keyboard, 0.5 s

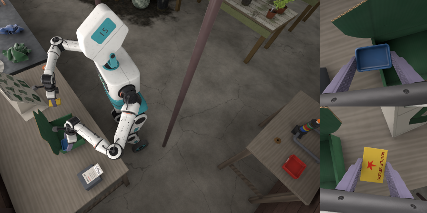R -688 1190 709, -20 98 -6, -30 0 95, 54. L -512 1189 386, -39 90 -19, -43 0 90, 80. Base. Camera 1329, 8 85 51, 100 -10 0

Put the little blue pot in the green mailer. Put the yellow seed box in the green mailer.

R> x2 L> a61 f26 w60 q6 x3
